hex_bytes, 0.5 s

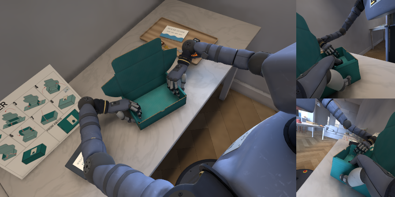R 50 773 508, 2 84 -54, -74 -35 -57, 3, tips 20 36 124, 20 56 127, 4 52 125, -13 50 121, -27 50 109. L -158 770 383, 50 83 -25, -83 37 -41, 16, tips 19 -36 122, 21 -67 125, 5 -66 124, -12 -67 121, -28 -69 109. Base. Camera 811, -11 84 53, 99 13 0

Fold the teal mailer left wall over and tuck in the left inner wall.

800800800800800800FFF8008008008008008008008008008008008008008008007FF805808800800800FFF80B7C37E180581D7FC80181C7FF80081A80080681F801800800800
